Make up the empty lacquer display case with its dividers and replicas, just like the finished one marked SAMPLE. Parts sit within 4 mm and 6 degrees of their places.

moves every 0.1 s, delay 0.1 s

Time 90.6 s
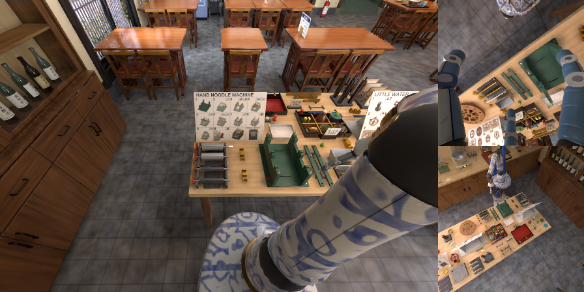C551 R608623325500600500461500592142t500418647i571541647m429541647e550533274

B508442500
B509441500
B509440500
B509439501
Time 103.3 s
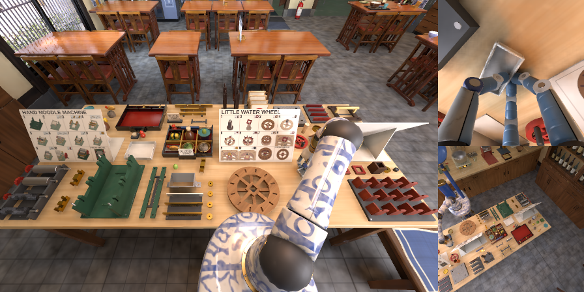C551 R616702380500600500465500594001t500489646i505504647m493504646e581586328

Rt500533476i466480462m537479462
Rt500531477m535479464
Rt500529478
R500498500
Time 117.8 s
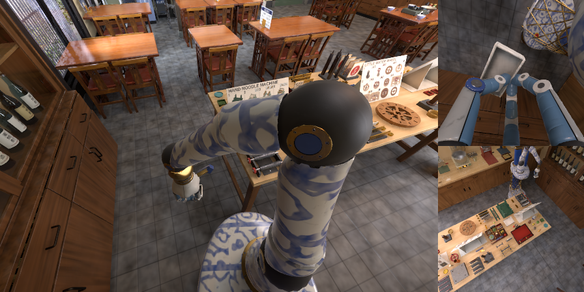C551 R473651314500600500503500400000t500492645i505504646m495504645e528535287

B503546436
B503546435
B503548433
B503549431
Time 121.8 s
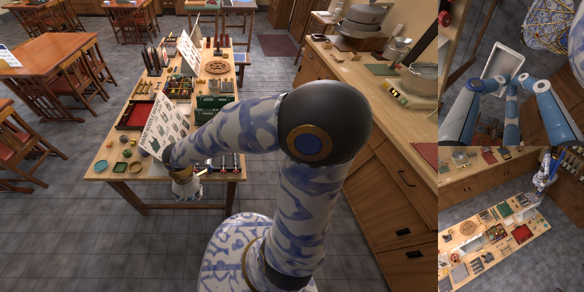C551 R473651314500600500503500400000t500492645i505504646m495504645e528535287

B501519500
B502522499
B502525499
B502528499
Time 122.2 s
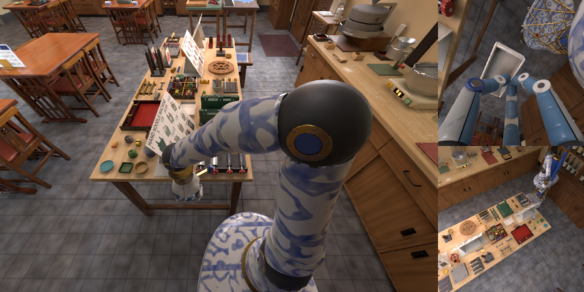C551 R473651314500600500503500400000t500492645i505504646m495504645e528535287

B502530499
B503532499
B503534499
B503537499
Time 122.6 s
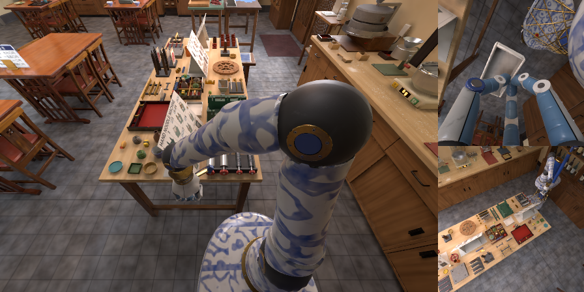C551 R473651314500600500503500400000t500492645i505504646m495504645e528535287

B503539498
B503541498
B503542499
B503544499
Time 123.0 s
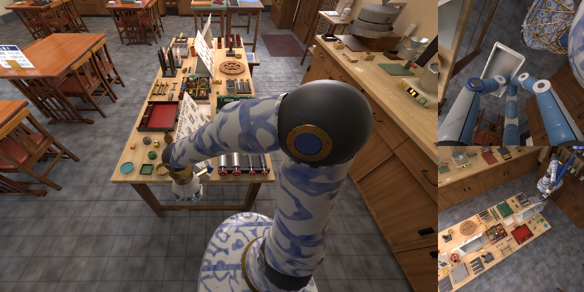C551 R473651314500600500503500400000t500492645i505504646m495504645e528535287

B503546498
B503548498
B504549499
B504550499
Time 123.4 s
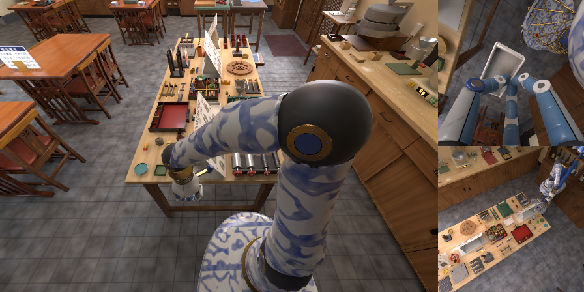C551 R473651314500600500503500400000t500492645i505504646m495504645e528535287

B504551498
B504552498
B504553498
B504554498
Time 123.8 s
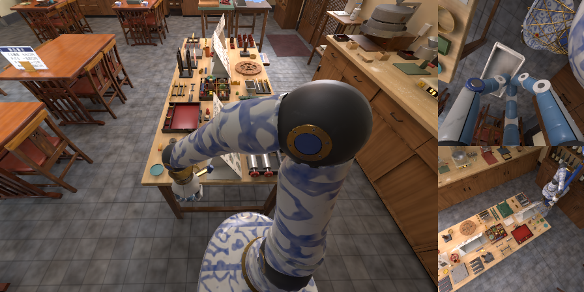C551 R473651314500600500503500400000t500492645i505504646m495504645e528535287

B504554498
B504554498
B504554498
B504554498
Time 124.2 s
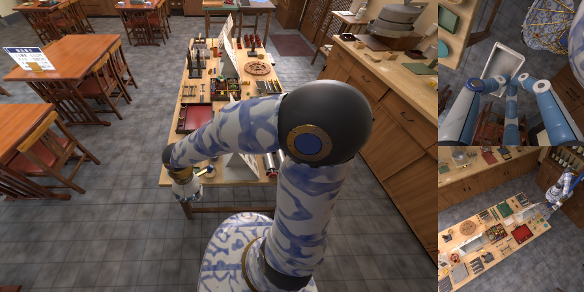C551 R473651314500600500503500400000t500492645i505504646m495504645e528535287

B504555498
B504554499
B504554499
B504554498
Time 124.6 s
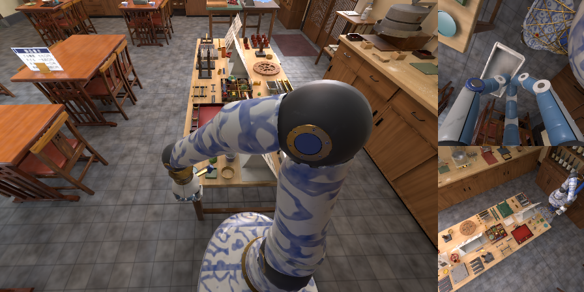C551 R472651314500600500503500400000t500492645i505504646m495504645e528535287

B504552498
B504551498
B504551498
B503549499
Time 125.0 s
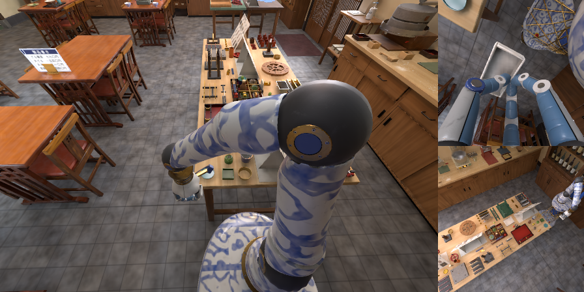C551 R473651314500600500503500400000t500492645i505504646m495504645e528535287

B503548499
B504547498
B504545498
B503543499
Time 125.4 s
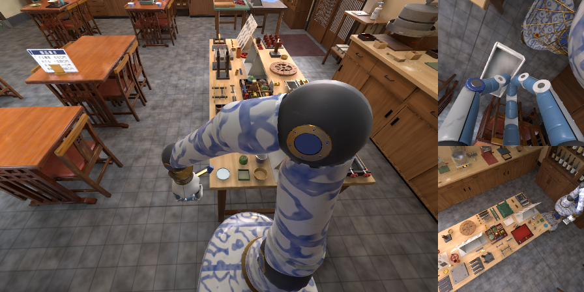C551 R473651314500600500503500400000t500492645i505504646m495504645e528535287

B503541499
B503540498
B503538498
B503535499
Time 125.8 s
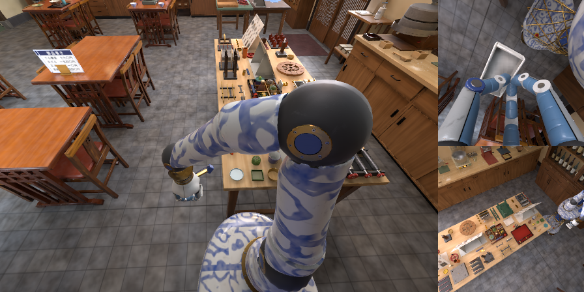C551 R473651314500600500503500400000t500492645i505504646m495504645e528535287

B502533499
B502531499
B502529499
B502526499
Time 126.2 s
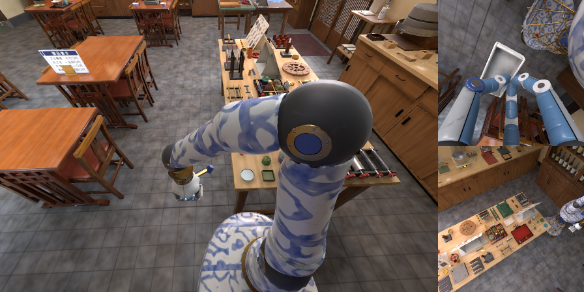C551 R473651314500600500503500400000t500492645i505504646m495504645e528535287

B502523499
B501521500
B501519500
B501516499
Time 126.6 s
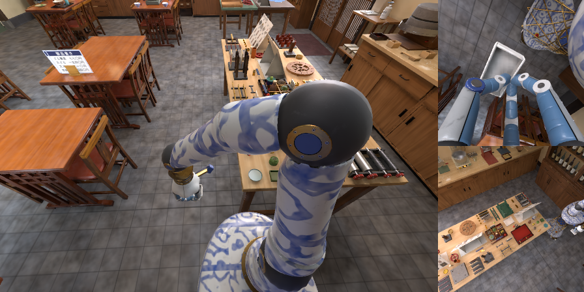C551 R473651314500600500503500400000t500492645i505504646m495504645e528535287

B501512499
B501509500
B501507500
B500504500
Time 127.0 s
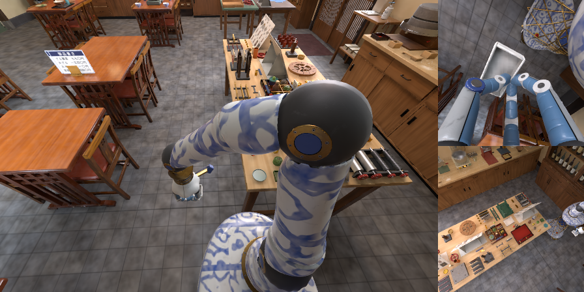C551 R473651314500600500503500400000t500492645i505504646m495504645e528535287

B500502499
B500503497
B500505492
B500509487
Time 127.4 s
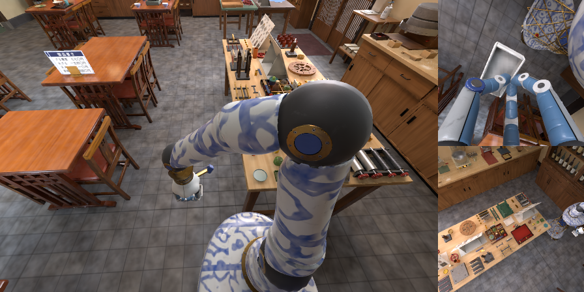C551 R473651314500600500503500400000t500492645i505504646m495504645e528535287

B500513482
B500516477
B501520472
B501523467
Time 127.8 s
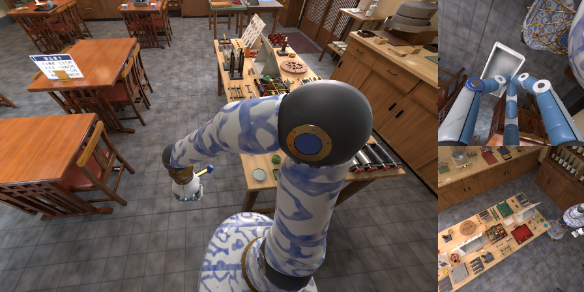C551 R472651314500600500503500400000t500492645i505504646m495504645e528535287

B501526463
B501530459
B501533454
B502535450
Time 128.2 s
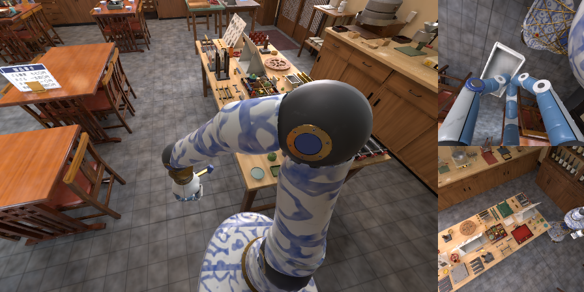C551 R473651314500600500503500400000t500492645i505504646m495504645e528535287

B502537447
B502540444
B502543440
B502544438
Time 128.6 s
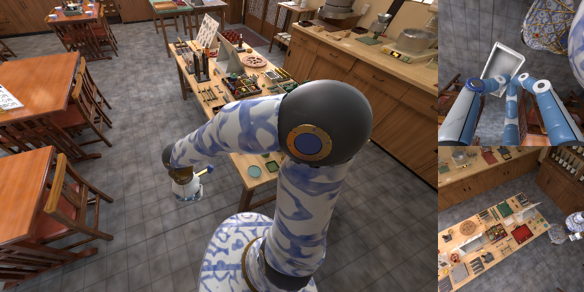C551 R473651314500600500503500400000t500492645i505504646m495504645e528535287

B503546435
B503548433
B503549431
B503549430
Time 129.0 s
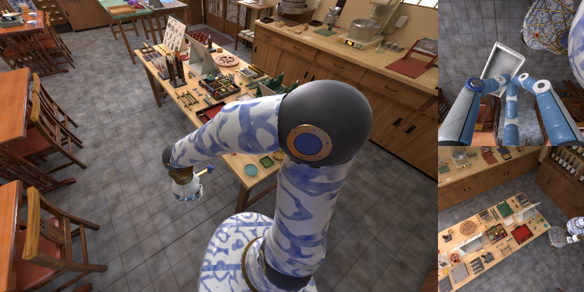C551 R473651314500600500503500400000t500492645i505504646m495504645e528535287

B503551429
B503551429
B504551428
B504551427
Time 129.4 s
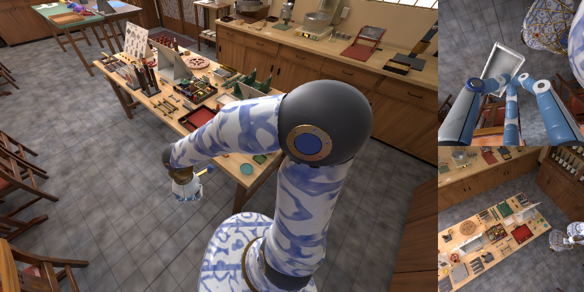C551 R473651314500600500503500400000t500492645i505504646m495504645e528535287

B503551428
B503551429
B503549431
B503548432
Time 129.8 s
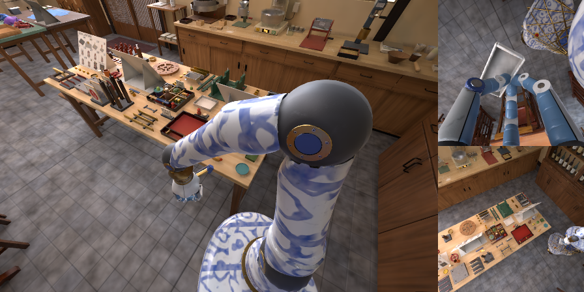C551 R473651314500600500503500400000t500492645i505504646m495504645e528535287

B503547434
B503546435
B503544438
B502542441
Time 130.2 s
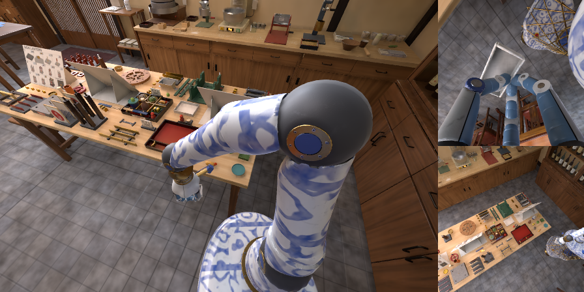C551 R473651314500600500503500400000t500492645i505504646m495504645e528535287

B502540444
B502537448
B502534452
B501532455
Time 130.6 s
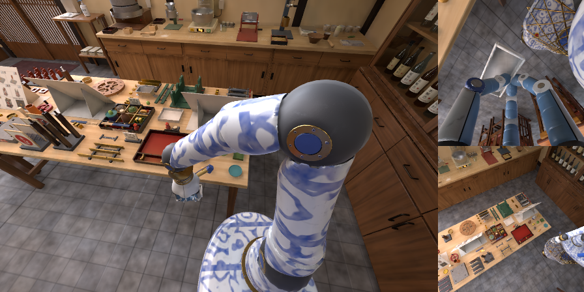C551 R473651314500600500503500400000t500492645i505504646m495504645e528535287

B501529459
B501526463
B501523468
B500520472
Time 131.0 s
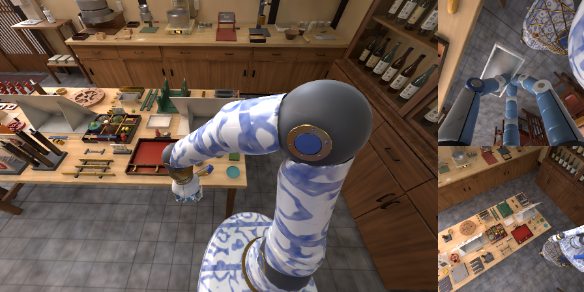C551 R473651314500600500503500400000t500492645i505504646m495504645e528535287

B500516477
B500513482
B500509488
B500505493
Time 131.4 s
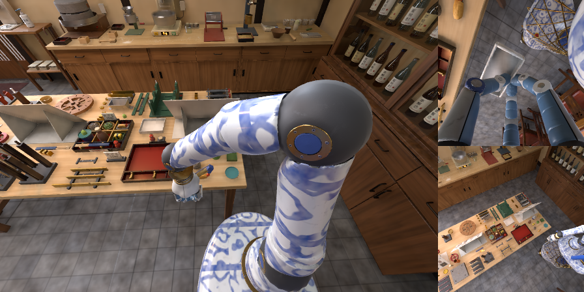C551 R473651314500600500503500400000t500492645i505504646m495504645e528535287

hold
hold
hold
B503502501
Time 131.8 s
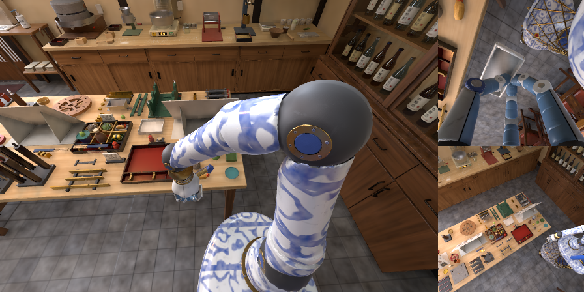C551 R473651314500600500503500400000t500492645i505504646m495504645e528535287

B511507502
B521514504
B530519506
B535523507
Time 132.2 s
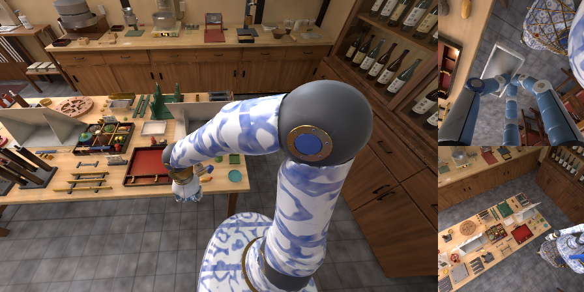C551 R473651314500600500503500400000t500492645i505504646m495504645e528535287

B537524507
B535523507
B530520506
B523515504
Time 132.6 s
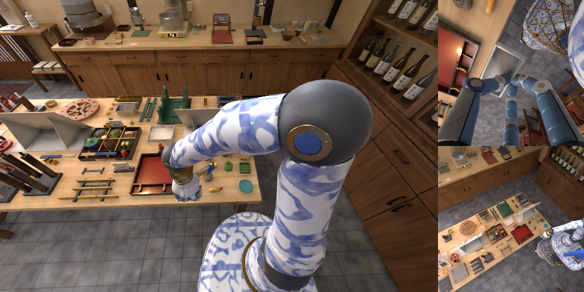C551 R473651314500600500503500400000t500492645i505504646m495504645e528535286

B513508503
hold
hold
hold
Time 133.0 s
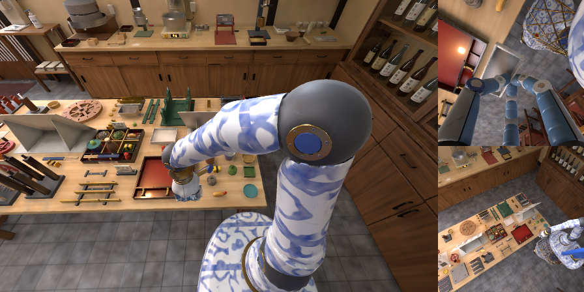C551 R473651314500600500503500400000t500492645i505504646m495504645e528535287

hold
hold
hold
R498500508
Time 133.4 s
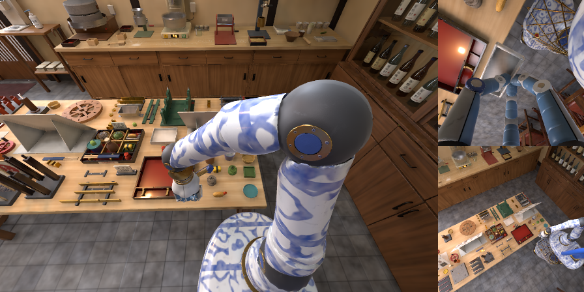C551 R473651314500600500503500400000t500492645i505504646m495504645e528535287

R495500518
R491500531
R488499542500501500500
R485499550
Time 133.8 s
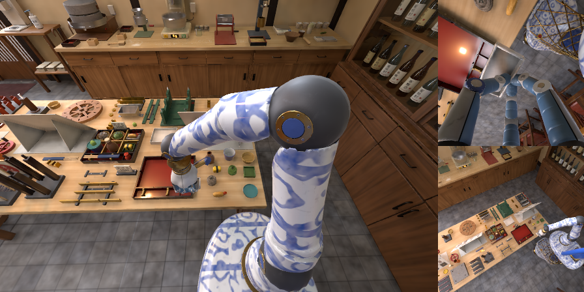C551 R469651327500600499503499400000t500492645i505504646m495504645e527539298

R483500556501501500500
R483503558
R484506557
R485512554
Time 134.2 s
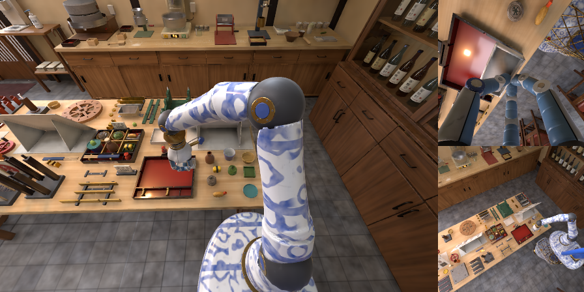C551 R461652352500600499502499400000t500492645i505504646m495504645e523550315

R485519549502501500500
R487528542
R489535534
R492541524
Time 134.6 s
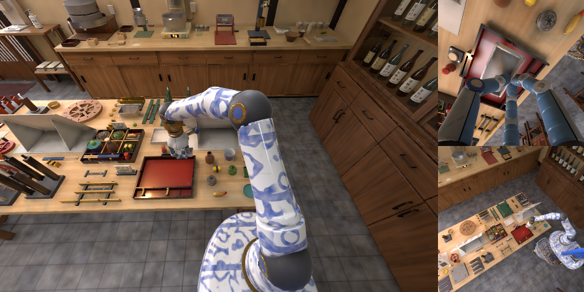C551 R456664371501600499501499400000t500492645i505504646m495504645e515566328

R495545516
R497544508
R499541503
R499533501
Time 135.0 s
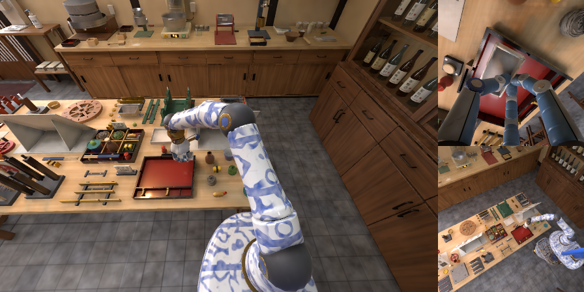C551 R454684375501600500501500400000t500492645i505504646m495504645e511579334

R499522500
R500511499
hold
hold
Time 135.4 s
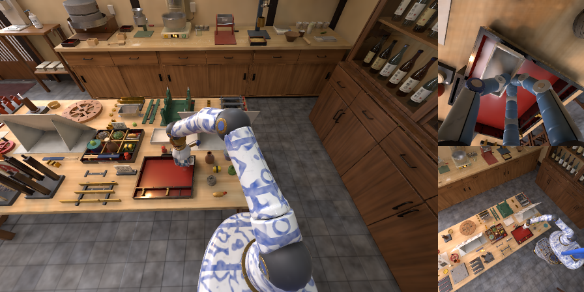C551 R454690375500600501501501400000t500492645i505504646m495504645e509582336

hold
hold
R496502501500501501500
R493506501499502501500
R494511501
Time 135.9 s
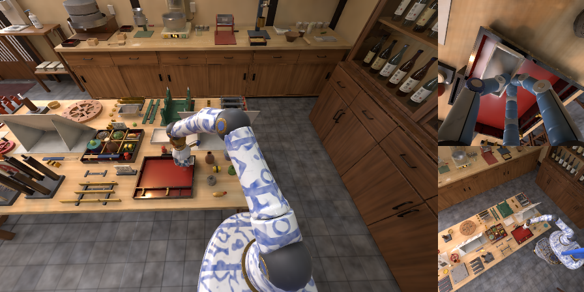C551 R453691376500600500500500400000t500492645i505504646m495504645e509584336

R496515501500501500500
R498516500
R499514500
R500511500
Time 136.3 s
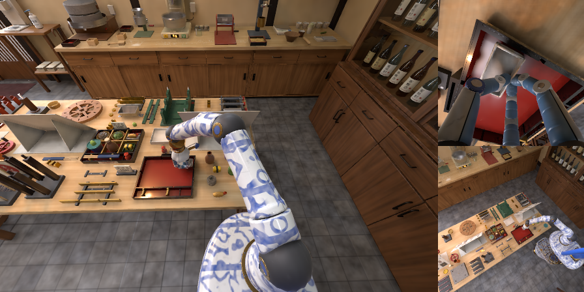C551 R452698376500600500498500400000t500492645i505504646m495504645e506589337

R501508500
hold
R500501500
hold
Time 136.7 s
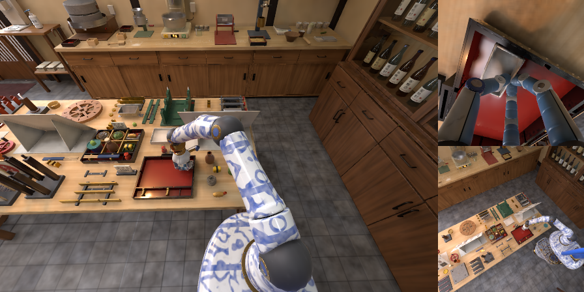C551 R452701376500600500498500400000t500492645i505504646m495504645e506590337

hold
R500499499t500523485i473483475m528483475
Rt500508496i489494493m511493493
R500500499t500499500i501500500m499500500
Rt500499500i501500500m499500500
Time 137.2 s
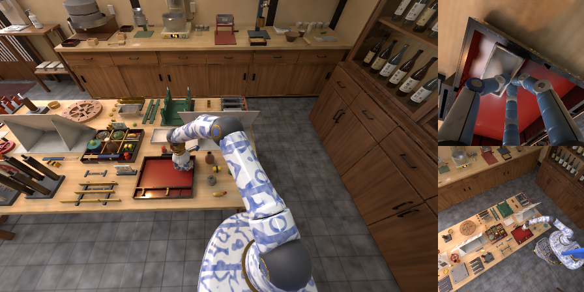C551 R451700375500600500498500400002t500489646i506505647m494505646e506590337

Rt500499499i501500499m499500499
Rt500499499i501501499m499501499
Rt500495500i505503500m495503500
R500498500t500491500i508504500m492503500
R500492500t500490501i508503501m492503501
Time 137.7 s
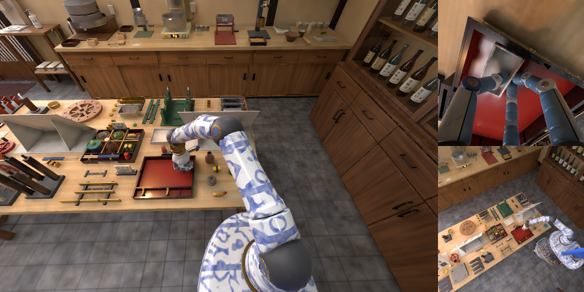C551 R451700375500600500498500400012t500484646i511508646m489508645e506590337

R501485500t500496501
R501482500t500501501
R500483500
R500490500
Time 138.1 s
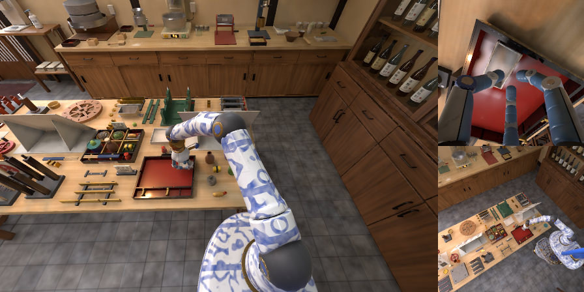C551 R452693376500600500499500400021t500481647i516509647m484510646e507585336

R500497500
hold
hold
R500491500t500497500i503502500m497501501
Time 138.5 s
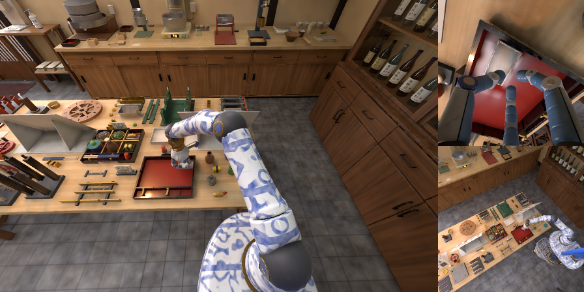C551 R452693376500600500499500400021t500481647i516509647m484510646e508585336

R501481499t500492500i507504500m493504501
R506468497500502500500t500487500i512507500m488507500
R514459494500505500500t500484500i514508500m486508500
R528460487500510500500t500483500i516509500m484509500
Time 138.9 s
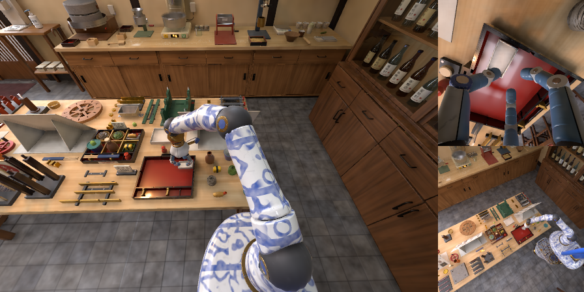C551 R455680374499600501495501400046t500468647i527515647m473516647e512575333

R542467480499515499500t500483500i516509500m484509500
R551477477499518499500t500485500i515508500m485508500
R555487475499520500500
R557494474499521500500
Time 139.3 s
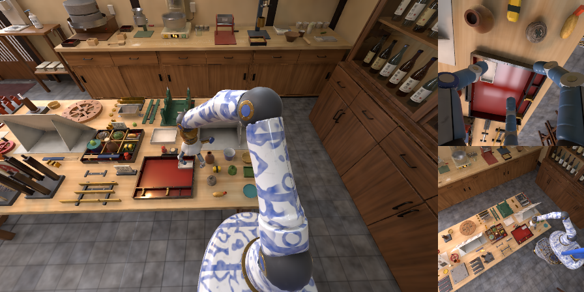C551 R475669365499600501469501405086t500449647i544525647m456525647e525556322

R557497474499521499500
R557499474498521499500
R558500474498521500500
R558500474499521500500
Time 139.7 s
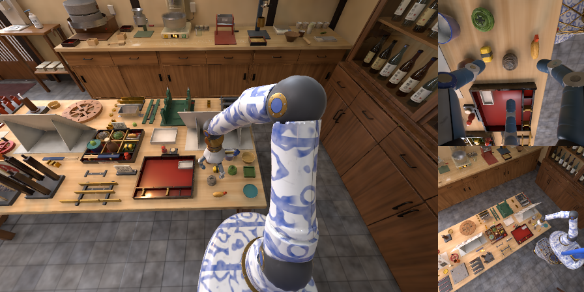C551 R501668354499600501441500420089t500448647i546526647m454526647e536545310

R557500473499521499500
R556500473499520499500
R557500474499520500500
R557500474499521500500
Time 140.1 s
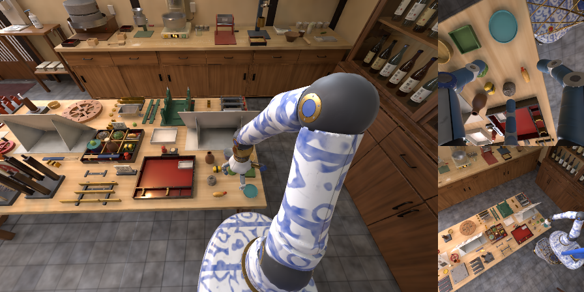C551 R526668342499600501418500442089t500448647i546526647m454526647e544539298

R557500474499521499500
R556500474499521499500
R556500474499520499500
R557500474499520499500
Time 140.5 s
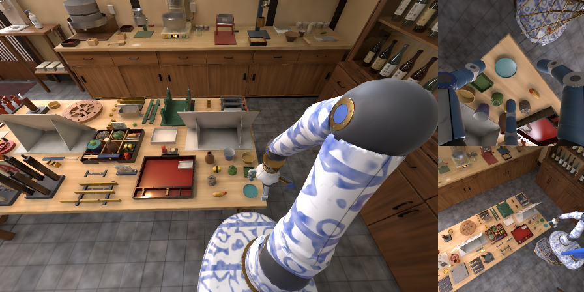C551 R551668331499600500404499471089t500448647i546526647m454526647e550536288

R557499475499521499500
R556499475500521499500
R556500474500520499500
R552500475499519499500
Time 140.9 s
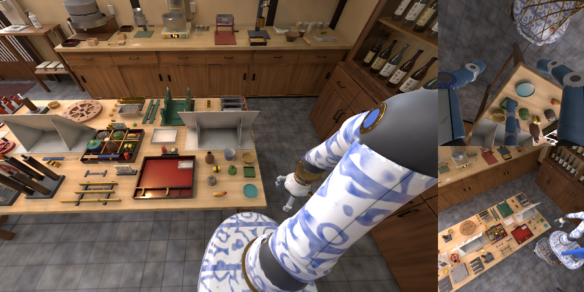C551 R576668320499600501400499503089t500448647i546526647m454526647e557536283

R546500479499517499500
R534499485499512499500
R522499490499508499500
R511500495
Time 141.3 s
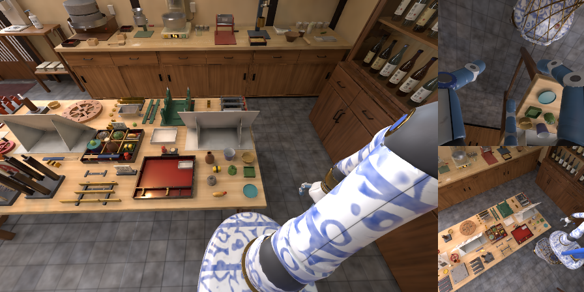C551 R592668313499600500403499522089t500448647i546526647m454526647e562537280

hold
hold
hold
hold
